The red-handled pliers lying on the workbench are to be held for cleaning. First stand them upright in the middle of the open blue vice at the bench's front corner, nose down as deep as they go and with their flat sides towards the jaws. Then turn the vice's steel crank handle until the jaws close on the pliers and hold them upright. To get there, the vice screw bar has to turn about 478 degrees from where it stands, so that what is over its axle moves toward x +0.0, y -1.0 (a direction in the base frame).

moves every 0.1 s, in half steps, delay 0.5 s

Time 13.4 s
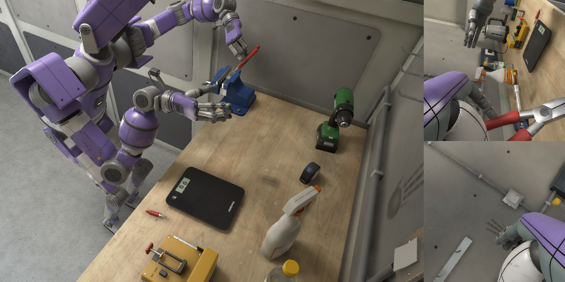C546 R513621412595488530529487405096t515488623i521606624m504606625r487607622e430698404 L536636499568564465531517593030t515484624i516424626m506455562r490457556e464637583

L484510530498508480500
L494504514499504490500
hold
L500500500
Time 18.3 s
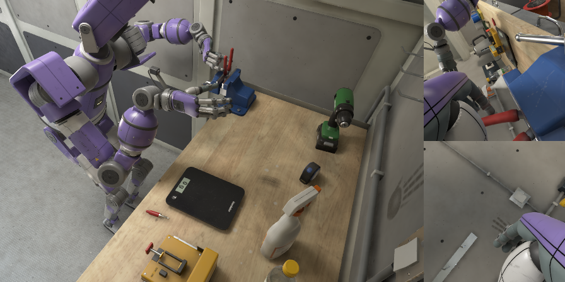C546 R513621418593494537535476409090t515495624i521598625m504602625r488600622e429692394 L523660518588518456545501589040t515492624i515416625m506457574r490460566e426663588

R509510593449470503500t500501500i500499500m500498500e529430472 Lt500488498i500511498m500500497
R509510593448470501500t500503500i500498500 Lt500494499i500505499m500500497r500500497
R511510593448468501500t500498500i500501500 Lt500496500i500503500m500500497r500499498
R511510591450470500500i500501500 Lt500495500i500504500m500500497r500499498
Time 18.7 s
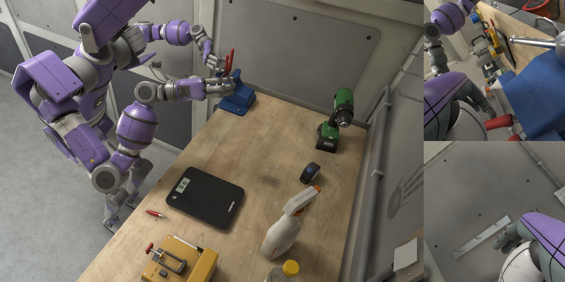C546 R514622438583515554553448433082t515499625i521595625m504597625r488595622e433681384 L523662518588518456545501589028t515483624i516424626m506457572r490460563e426664587

R507506558468480499500t500498500 Lt500493499i500506499r500499498
Lt501492498i501508498m500499498r500499498
Lt501493498i501509498m500499498
Lr500499499
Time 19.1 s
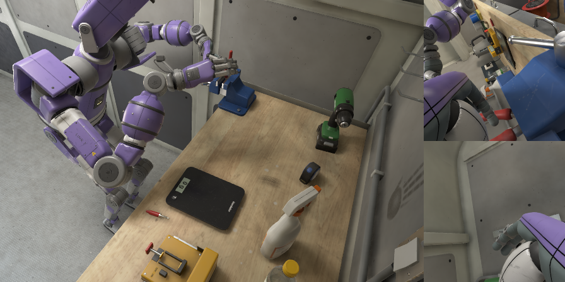C546 R516625458570539560565430470078t515501625i521593625m504595625r488595622e440666381 L523662518588518456545501589012t515473623i516434624m506457568r490460560e426664587

Lt500498500i500503500m500499498r500499499
R499502504498500499500t500495500i500505500m500505500r500505500 Lt499502501i499499501m500499500
R495510518490496495500t500490499i500507500m500510500r500508500 Lt500501501m500500501r500500501
R488520535482492489500t500490498i500507499m500511500r500508500 Lt500500501i500502500m500500502
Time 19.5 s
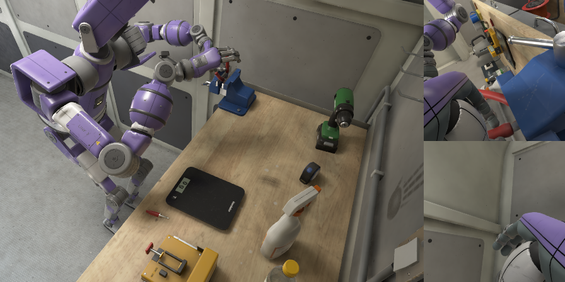C546 R517627468563550559567426492081t515499625i521595625m504595625r488595622e443660381 L523662518588518456545501589003t516466622i516440623m506456565r490458557e426664587

R482530551474488483500i500506499r500507500 Lt500498500m500500502r500501502
R479536561468486478500 Lt500497500i501505499
R478538565464486477500r500503500 Lt500496499i501505498m500500499r500500499
R480540566464484477500t500499500i500501500
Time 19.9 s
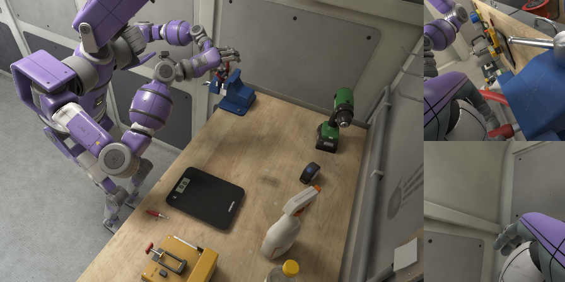C546 R516627469563551559565425495090t515494625i521599625m504599625r487599622e444660382 L523662518588518456545501589004t515466623i516439625m506455563r490457556e426664587

R484542565464484477500e518482520 Lt500496499i500506499
R490542564466486479500e520484523 Lt500496499i500505499r500499499
R501542558471488481500e521486529
R512540548477490486500 Li501504499
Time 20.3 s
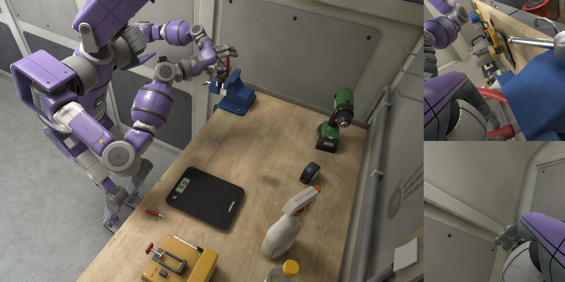C546 R513634479565553554555418514096t515489623i521605624m504606625r487606622e446660385 L523662518588518456545501589002t516465623i516440625m507455565r490458558e426664587

R517534537483492491500 Lm500500501r500500501
R514522525489494493500 Lr500501501
Lm500500502r500501502
hold
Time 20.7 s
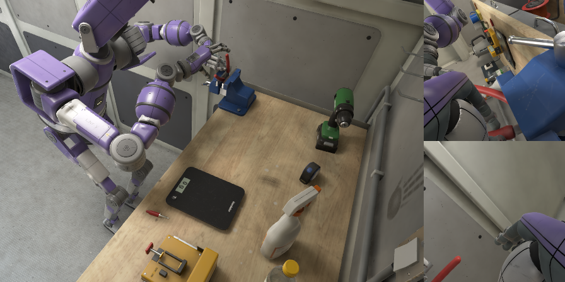C546 R510643493569555547539417541096t515488623i521605625m504606625r487607622e450657390 L523662518588518456545501589001t515465623i516441624m507456563r490457556e426664587

hold
R500500500 Lt501497500m500500501
Lt501498500i500503499
R502496501 L501500502t500499500i500501500
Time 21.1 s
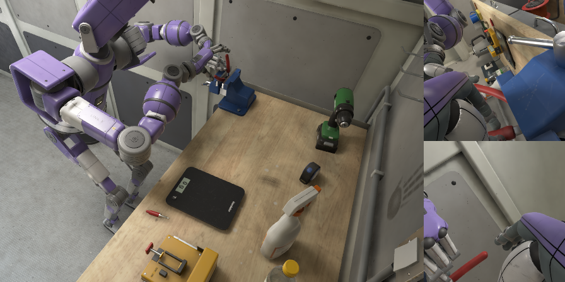C546 R513649500570556544531420552096t515488623i521605625m504606625r487607622e452657394 L523662518588518456545501590001t515464623i516441625m507456564r490457557e426664587

R503492503498500501500 L502500506t500502500i500499500m500500499
R504488507 L504500505t499504501i499496501m500500501r500501501
R505486511499500502500 L503500503t500504500
R508480514499500502500 L501500502
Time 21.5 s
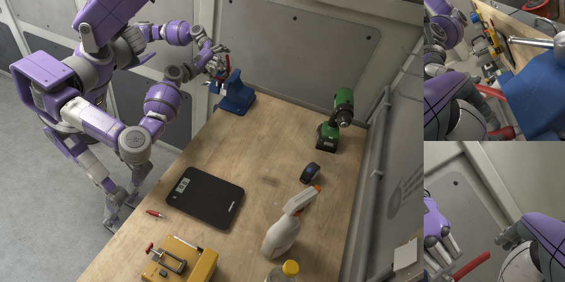C546 R513649499570555544531420551096t515488623i521605625m504606625r487607622e452657394 L523662518588518456545501589000t515463623i516442624m507456566r490458558e426664587

R512476517498500501500 Lt500501500r500500501
R515476521496500501500 Li500499500
R516478525e515460523 Lm500500501r500500501
R518482526498500501500e513456523
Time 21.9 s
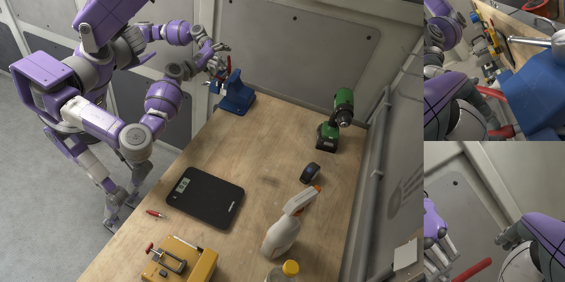C546 R514647501570557544531421552096t515487623i521605625m504606625r487607622e454654395 L523662519588518456545501589003t515466624i516440625m507456566r490459559e426664587

R516484525498500501500e511456522
R513486521t500501501e510458520
R510492518499500502500e507466517 Lt500501500m500501501r500500501
R507494510e503476511 L502500499t500502500i500499500m500501503r500501503
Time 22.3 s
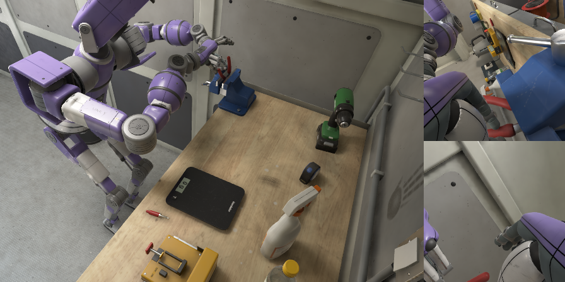C546 R517642505569558543532422554096t515487623i521605625m504606625r487607622e457647399 L523662519588518456545501589005t515467623i516439625m507456567r490459560e426664587

R504496505e502484506 L505500496t500503501m500501504r500501504
L505502496i500498500m500501503r500501504
Rt500499500 L506500498i499499500m499500502r500500503
Lm499500502
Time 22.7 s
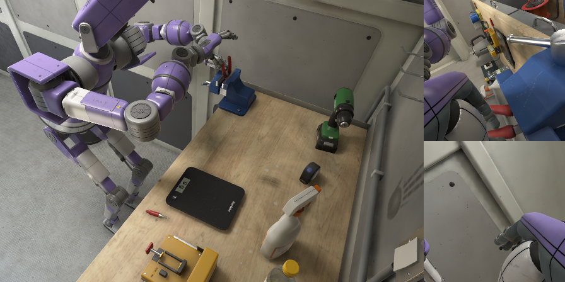C546 R520639510569559542533423555096t515488623i521605625m504606625r487607622e459638404 L523662519588518456545501590005t515467624i516438625m507456568r490459560e426664587

L502500499
R502500499 Lm500499502
hold
hold
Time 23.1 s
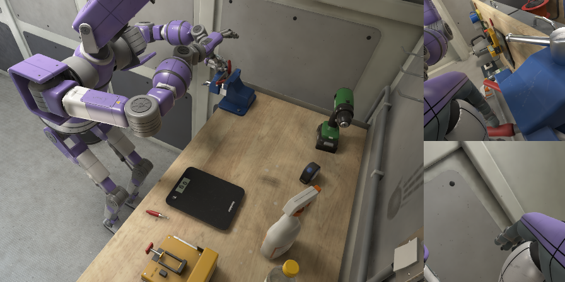C546 R520639510568560542533423555096t515488623i521605625m504606625r487607622e459636404 L524662518588518456545501589008t515470624i516436625m507457572r490460565e427664587

hold
hold
hold
hold
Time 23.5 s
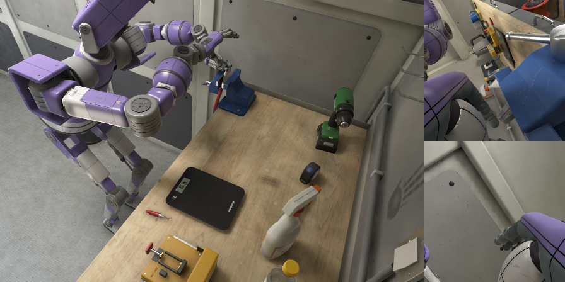C546 R521639510568560542533423555096t515487623i521605625m504606625r487607622e459636404 L524662518588518456545501589009t515470625i515436625m506457574r490460566e427664587

hold
hold
hold
hold
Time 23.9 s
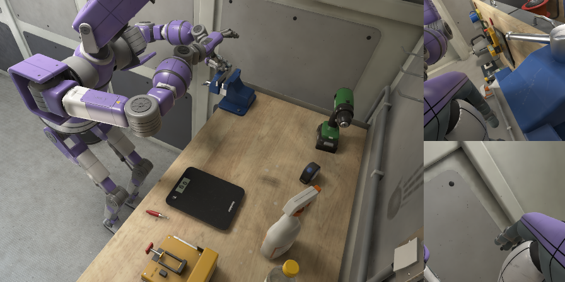C546 R521639510568560542533423555096t515487623i521605625m504606625r487607622e459636404 L524662518588518456545501589009t515470625i515436625m506456574r490460566e427664587

hold
hold
hold
hold
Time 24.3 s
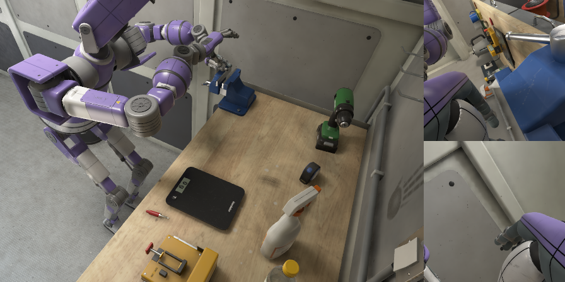C546 R521639510568560542533423555096t515487623i521605625m504606625r487607622e459636404 L524662518588518456545501589009t515470625i515436625m506456574r490460566e427664587

hold
hold
R492508481497502490500e494504481 L483482513506502505500t500506500i500495500
R485516458494506479500e487522462 L463462530514504511500t500512500i500489500
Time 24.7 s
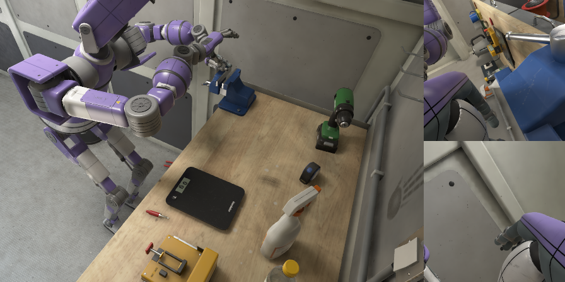C546 R521639510568560542533423555096t515487623i521605625m504606625r487607622e459636404 L524662518588518456545501589009t515470625i515436625m506456574r490460566e427664587

R475526439490510467500e478548448 L439448541524506518500t500516500i500484500
R470536428487512462500 L423446544534508523500t500518500i500482500
R466544429484516461500 L420464539545510526500t500518500i500482500
R461546432482518460500 L426486531552510526500t500519500i500482500
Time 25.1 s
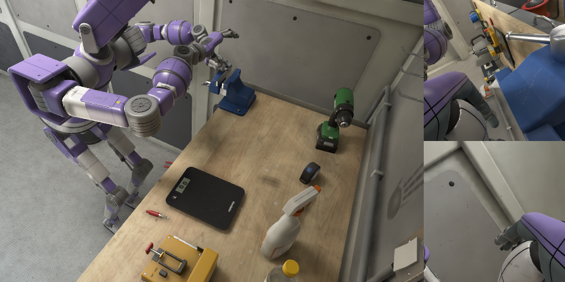C546 R520639509570558541532423555096t515487623i521605625m504606625r487607622e458636403 L523661520588519456545500589010t515471625i515435625m506456574r490460566e426663588

R458544437482522460500e465562460 L437512525556510527500t500517500i500484500
R455544440482526460500e465556467 L447532524558510526500t500512499
R454538445480526462500e466552477 L459548529557510524500i500495499
R451534448481528464500e468550483 L466558533557512523500
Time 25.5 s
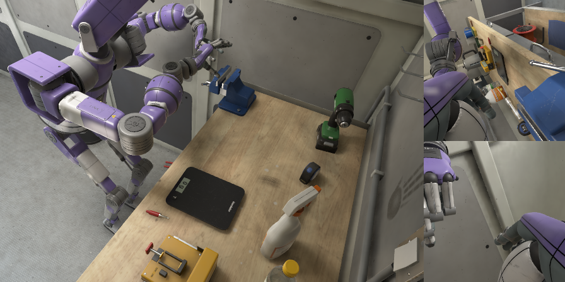C546 R514646493588538527515422561096t515487623i521605625m504606625r487607622e453649391 L506652529579546460552483584045t515494625i515412626m506456574r490460566e420651590

R452532452481532464500e472546490 L474568537555514523500
R453526456481534466500e476542497 L478576538554516521500
R451522456479536466500e477542501 L481586541552522520500
R454520459478538469500e480540504 L481590541547528517500
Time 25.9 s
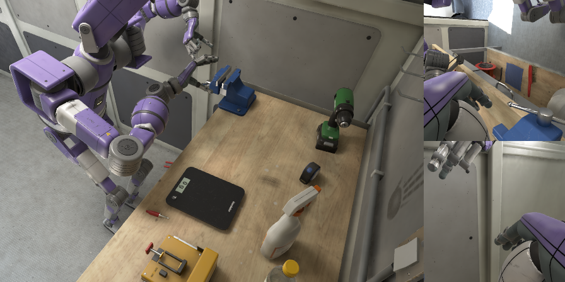C546 R505653481598516510505428569096t515487623i521605625m504606625r487607622e445661384 L496659535568570477561463570065t515508624i515399625m506456574r490460566e421641591

R455518461478538469500e482540510 L481596541543532518500
R456516465478538469500e483536512 L482598539539536518500
R457514467478540469500e483536513 L481602535534540517500
R459512468479540471500e486532515 L476604532529544519500
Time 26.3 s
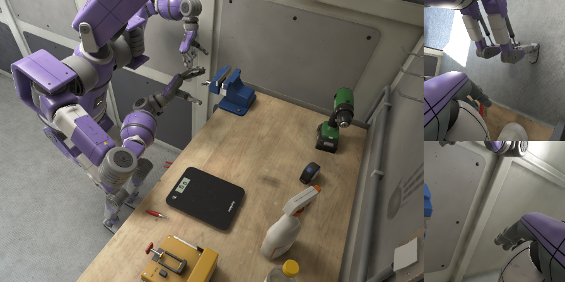C546 R495658470599491486505437577096t515487623i521605625m504606625r487607622e439670382 L491676544555584501575450544066t515508624i515398625m506456574r490460566e426634592

R462512472479540473500e488530514 L473602529523546520500
R461512476479540471500e488528514 L470602526518548520500
R462512478479540471500e488526514 L466602525516550520500
R465512479479540471500 L461600524513550521500
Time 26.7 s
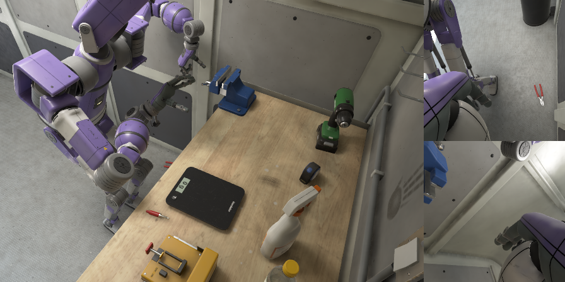C546 R485660461586465463515448584096t515487623i521605625m504606625r487607622e435678384 L486697553546588512588453507066t515508624i515398625m506456574r490460566e433630591

R467512481479540471500 L459598525508550520500
R468512484479540471500 L458598527507552523500
R473510487482536474500 L458594527507550523500
R478510490485532477500e483520507 L457594530504548522500
